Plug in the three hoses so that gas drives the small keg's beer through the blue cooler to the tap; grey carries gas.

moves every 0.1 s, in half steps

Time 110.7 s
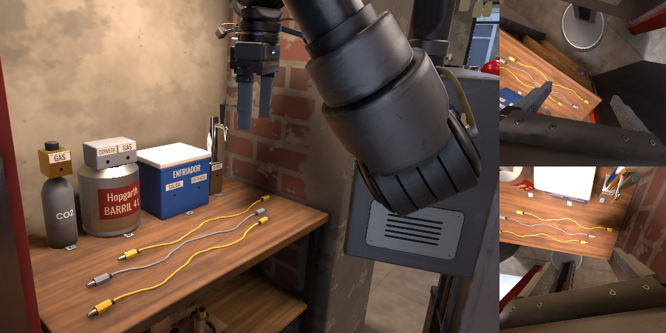C517 R497528529500600500531500595110e523455471 L504531411500600500469500405110e488451348

hold
B500500494
B500500479
R501500502 B500500460
B500500448
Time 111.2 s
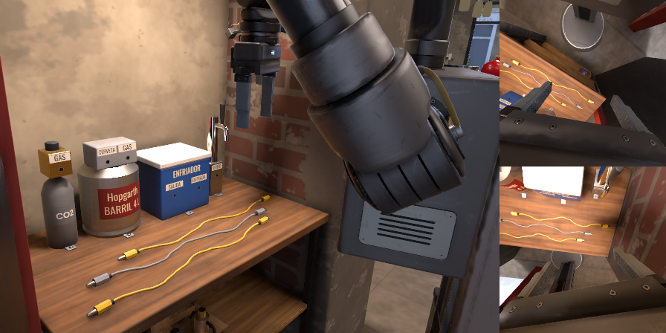C517 R506528534500600500537500593110e527455474 L504531416500600500463500407110e485451353

R505502506 L504500507 B500500447
B500500458
B500500477
hold
R492496491 L495500490
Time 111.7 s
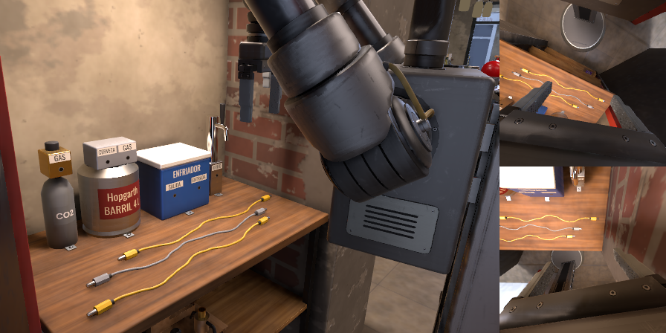C517 R521528542500600500547500588110e536455480 L506531425500600500453500412110e480451366

R494498495
hold
hold
hold
hold
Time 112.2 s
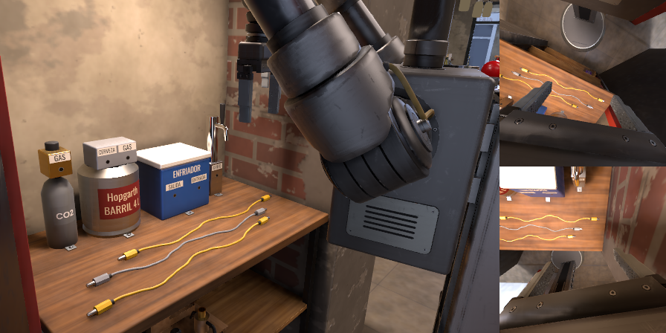C517 R520528542500600500547500589110e535455480 L506531425500600500454500411110e480451365

hold
hold
hold
R511498496499504502500 L502500501500472500460
R520494488496508502500e522482493 L502500501500442500460
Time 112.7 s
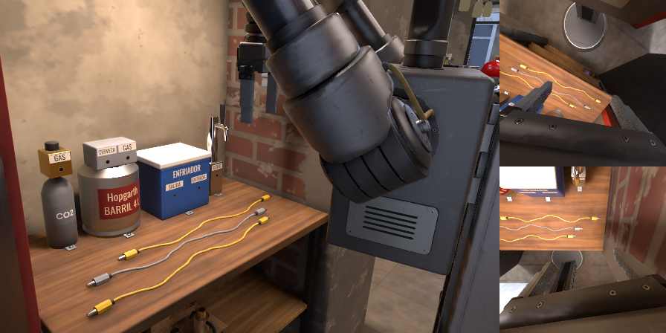C517 R521528541500600499548501588110e535455480 L506531425500600500465500406101e480451365

R538486474493516505500e539466488 L500500500500416500460
R554480465491522508500e546462484 L501498498500404500460
R568476458488528511500e547464479 L503498497500398500462
R574476453485530511500e551464478 L501500498500394500500
R577476453487532512500e555464473 L500500500500394500500
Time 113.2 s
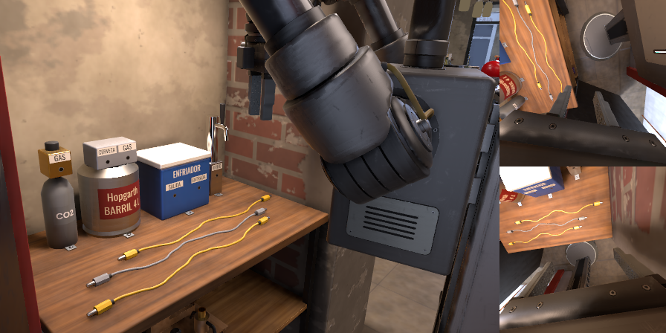C517 R536523532490599491565513575110e547446475 L506531425500600500548500412042e479452366

R574476453487532512500 L500500500500396500500
R574474453487532512500 L500500500500398500500
R576474451488532514500 L500500500500398500500
R576474451490532515500 L500500500500396500500e500500500
R576474451491532513500 L500500500500394500500
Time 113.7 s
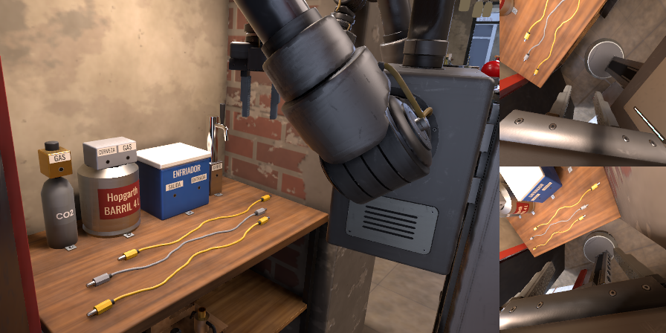C517 R555516520474596486581530551110e561438466 L506531425500600500599500485042e477453367

R570478458491528513500 L501500498500396500500
R562480461492526512500 L501500498500398500500
R545486472495518509500 L500500500500408500500
R528490482496512505500e514498483 L499500502500424500500
R515496492499506502500 L497500500500454500500
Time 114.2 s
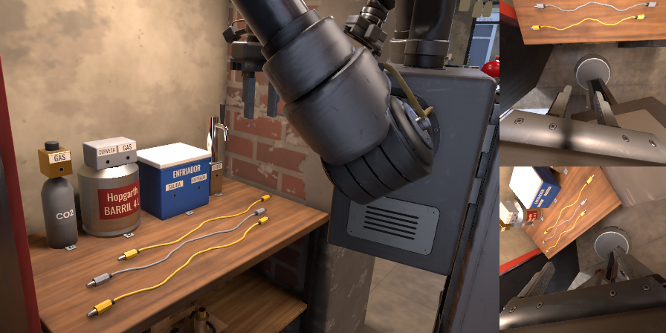C517 R567513512463592488585539535110e573435459 L506531425500600500581500559042e476454367

R504498498 L499500502500482500500
hold
hold
L500500500
hold
B500500499
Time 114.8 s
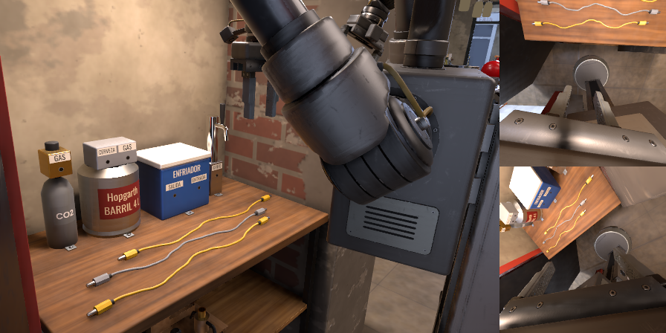C517 R567512512463592488585539535110e572436458 L506531425500600500579500561042e476454367

B500500492
B500500479
R502500501 B500500463
L503500503 B500500449
R505502504 B500500437
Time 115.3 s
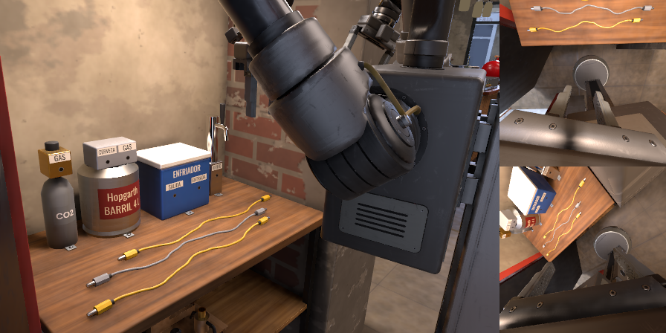C517 R577512513463592491588538528110e577436459 L508531431500600500584500554042e473454377

L503500502 B500500428
R503500499 B500500423
B500500422
B500500424
B500500432
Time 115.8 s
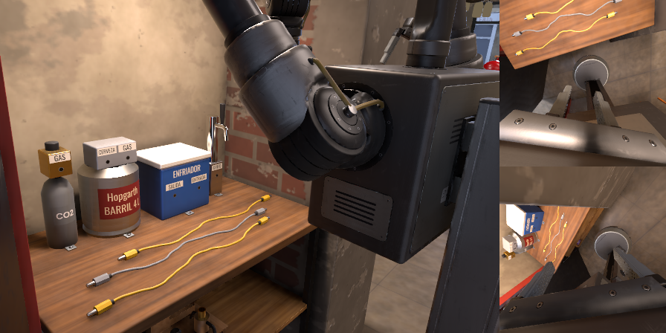C517 R606513511461592501592539503110e592435459 L518531450500600500595500530042e470454407

L500500500 B500500440
B500500453
B500500467
L497500497 B500500482
R496498499
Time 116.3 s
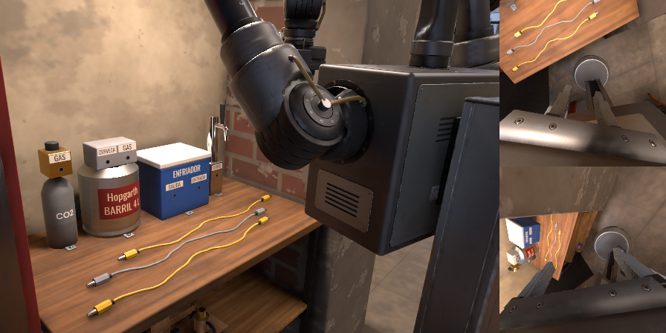C517 R622513506462592507592539489110e600435456 L526531460500600500599500515042e472454424

hold
hold
hold
hold
L500502500
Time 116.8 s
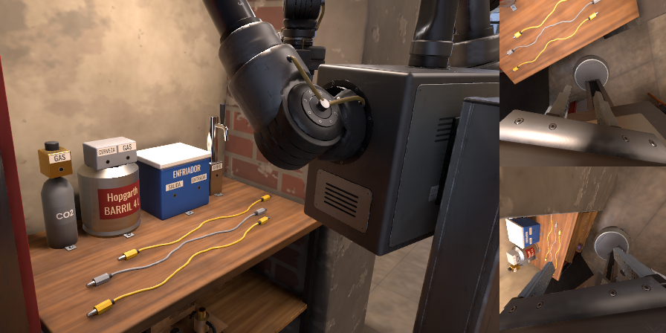C517 R622512506462592507592539489110e600435456 L526531460500600500599500515042e472454424

L489508502502492500500
L474520507504484501500
L453538513506470501500
L435554518508460502500
L420566521509450504500
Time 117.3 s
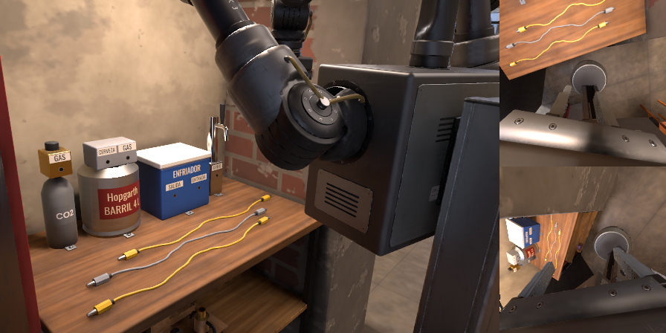C517 R622512506462592507592539489110e600435456 L515540463498600505593500537042e463461425

L414570524511446506500e462530497
L413570526511444508500e473520495
L414570524511444508500e473526501
L414570524510444510500e473536513
L411572525510442510500e485528515
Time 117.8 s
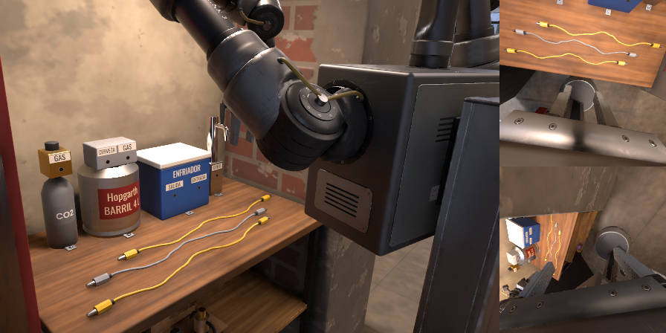C517 R622512506462592507592539489110e600435456 L495556468489599510568500573042e457468425

L411572525508442512500e489528522
L411572525506444511500e486538528
L413572526506444513500
L413572526506444513500
L412572523504442513500
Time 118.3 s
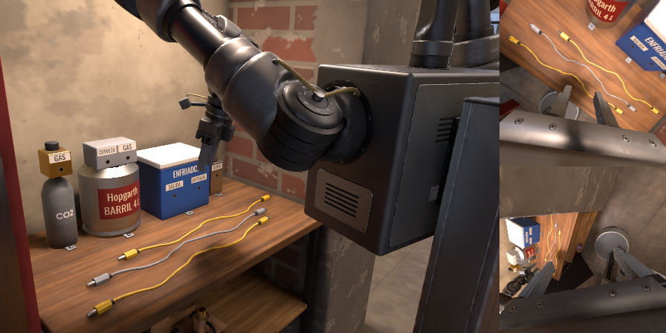C517 R622512506462592507592539489110e600436456 L473575474475597506524500597042e453479433

L415572518502444513500
L420572513499444514500
L425572506499444514500
L431570498499444514500e499558535
L435570489497444514500e502558533
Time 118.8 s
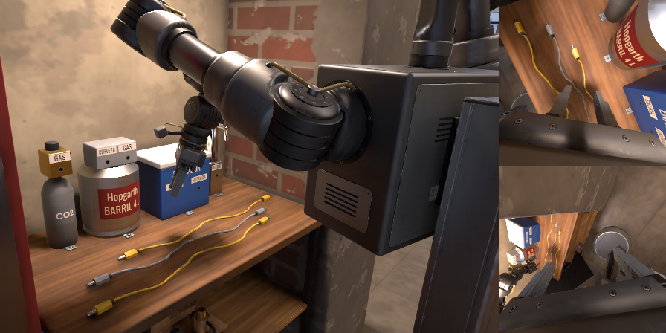C517 R622512506462592507592539489110e600436456 L453594476465593490475501597042e450494441

L440572482495444513500
L445570477496444511500
L450568476494446511500
L454560477494452509500
L467546483495464507500
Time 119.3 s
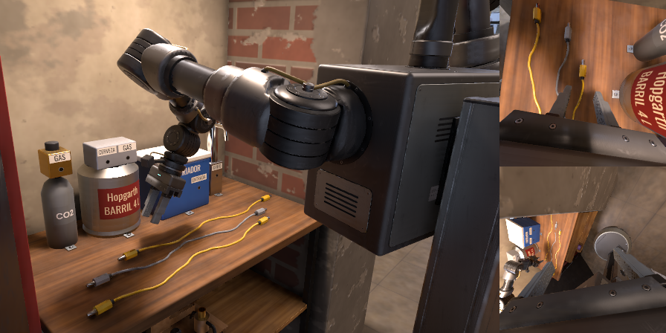C517 R622512506462592507592539489110e600436456 L439611471466589469433500574042e450511448

L478530487497478505500
L491514494498490502500
L496504497500496500500
hold
hold
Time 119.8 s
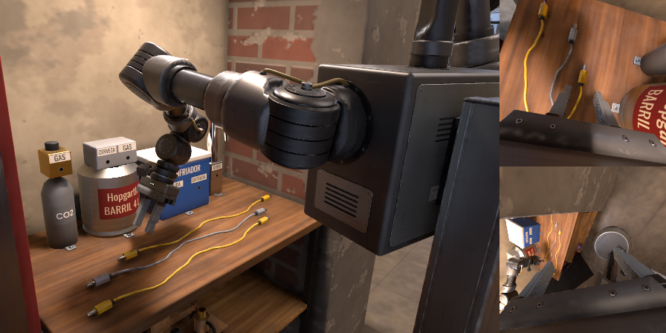C517 R622512506462592507592539489110e600435456 L436615469468588464425500566042e450516449

hold
L499508496500500500496
L494518491
L487534483500502500500
L482546478
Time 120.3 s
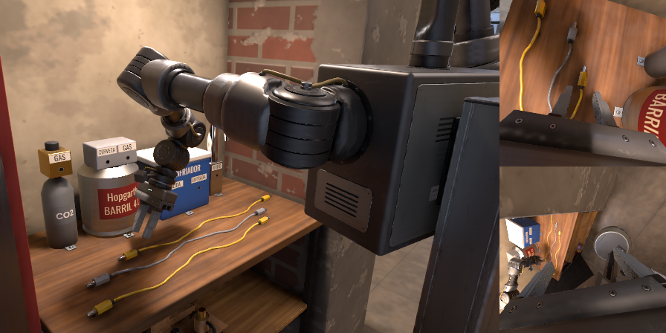C517 R622512506462592507592539489110e600435456 L434620467468588464426500567038e449518448

L478552475500502500500
L480548476
L485536483
L490524488e498510498
L495516493e500504502
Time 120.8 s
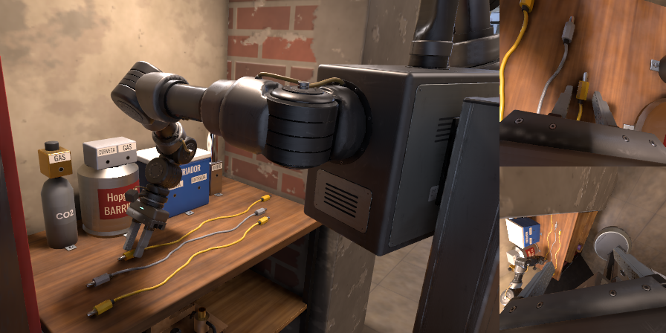C517 R622512506462592507592539489110e600436456 L430630462468588464426500567038e447525446

L498512498e499506504
L500510500
L500510500
hold
hold
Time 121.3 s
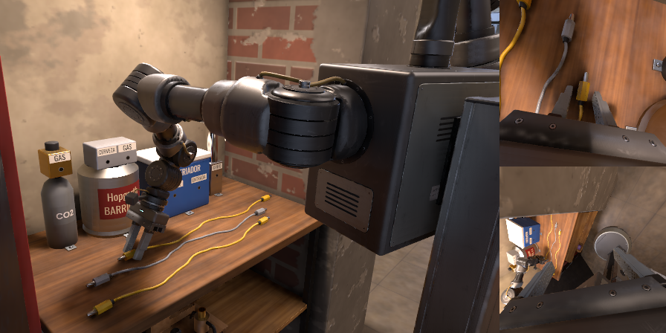C517 R622512506462592507592539489110e600435457 L430631462467587464426500567038e447526446

L500508500500500500500
hold
hold
L500504500500500500462
L500502500
hold
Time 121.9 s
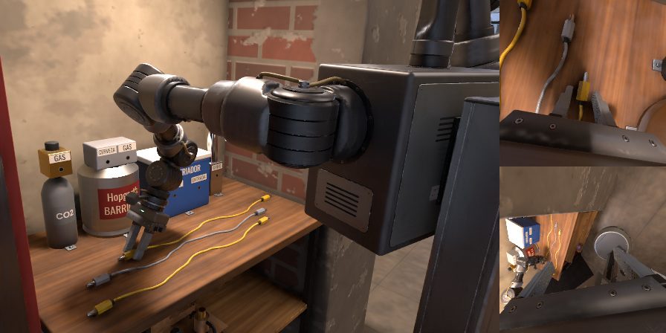C517 R622512506462592507592539489110e600435457 L430631462467587464426500567023e447527446

hold
hold
hold
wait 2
L500488500
L500470500
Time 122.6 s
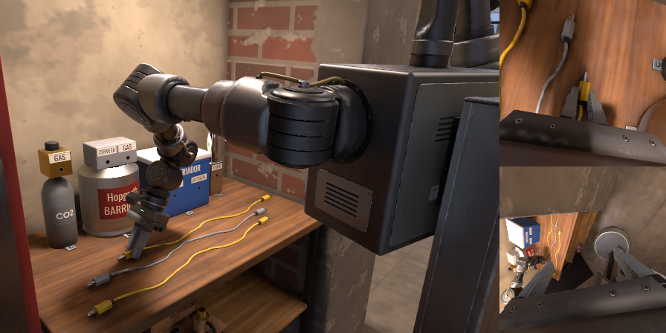C517 R622512506462592507592539489110e600435456 L430629462467587464426500567018e447524446

L500440500500502498500
L502416498500506498500
L507398497498516498500
L511392496496528497500
L515398495495542497500e501410474
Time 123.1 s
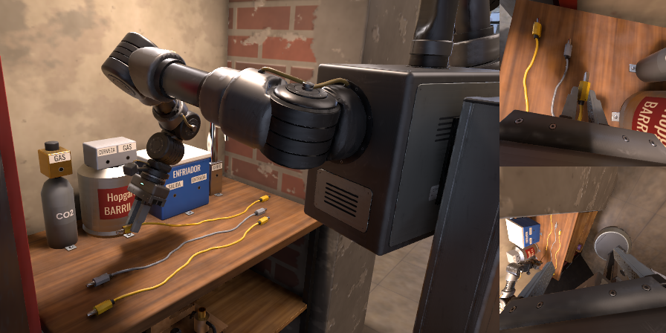C517 R622512506462592507592539489110e600435457 L432607462464588468437502577018e445505439

L518410493495550497500e513406478
L520424492493554496500e520408480
L522432492493556496500e517422477
L520438494492556498500e510436471
L515444497492556498500e505446466
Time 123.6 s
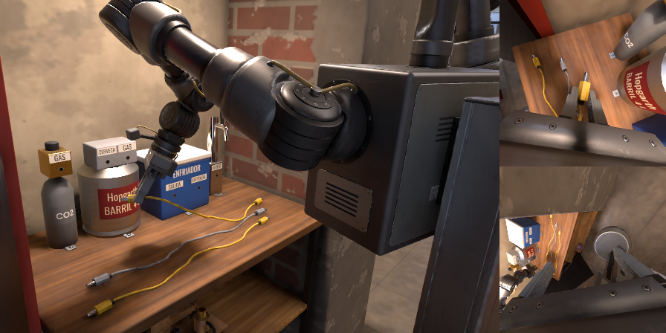C517 R622512506462592507592539489110e600435456 L437588460453587484480508598018e448486432

L507450504492556498500e503456466
L500456510492556498500e501464465
L492464521492556500500
L482474527493556503500e485492464
L472484539493556503500e474506464
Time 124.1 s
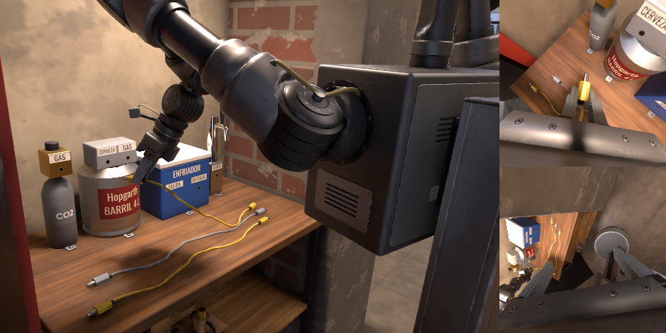C517 R622512506462592507592539489110e600436456 L436580464450586500524515596018e447480425

L462492546493556503500e473512464
L458498547493554503500e472518466
L460500545495548503500e470524466
L471498535497538504500e473524470
L481498523500524502500e480520478
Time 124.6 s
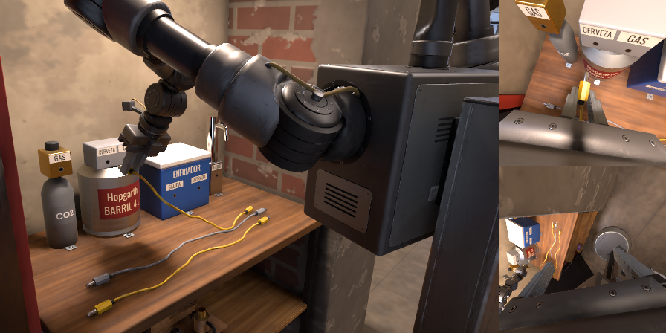C517 R622512506462592507592539489110e600436456 L426579475451586517562520576018e440485417

L492498511500512502500e490512490
L497500504
hold
hold
L491500502
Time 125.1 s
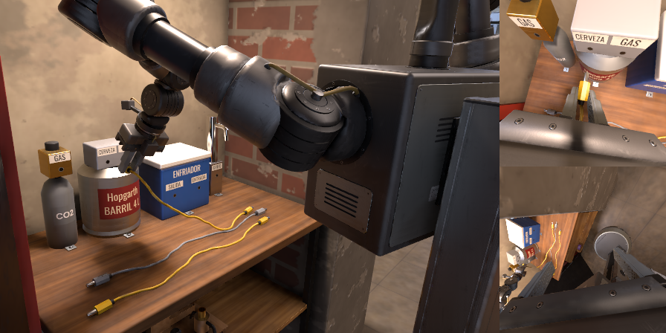C517 R622512506462592507592539489110e600436456 L425578476451585519565521573018e439487416

L482500509e489516494
L476502516e486526497
L476502520
L477500522
L480498520
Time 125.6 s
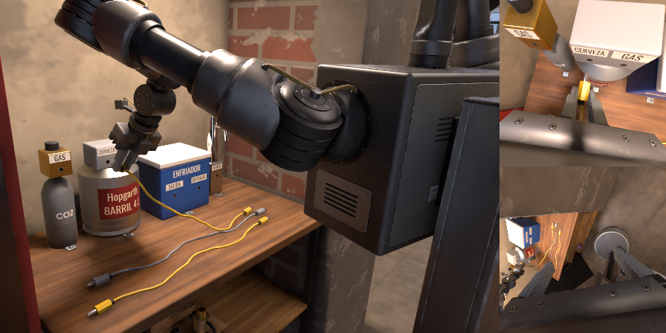C517 R621512506462592507592538489110e600435456 L419579480452585519565521573018e437491417

L482498517
L483498515
L485500513
L485500513
L482500517
